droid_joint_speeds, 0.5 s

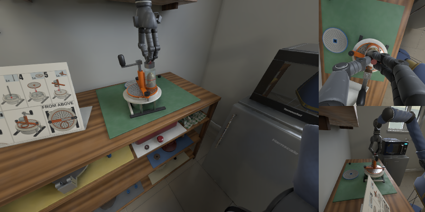R joints 151 18 -124 98 -75 52 -48, 687 -76 263, 3 -4 -100, -89 -45 -1, 2, tips 0 -13 175, 15 9 177, -15 14 177. Torso joints 398. Base. Camera 140 -20 388, 78 -15 -61, -20 -98 0

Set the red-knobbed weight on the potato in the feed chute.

[0.01, -0.05, -0.09, -0.02, 0.06, 0.08, -0.02, 1.00, 0.000, 0.000, 0.000, 0.000, 0.000, 0.000, 0.000, -0.003, -0.001, -0.002, 0.000, 0.000, 0.000]
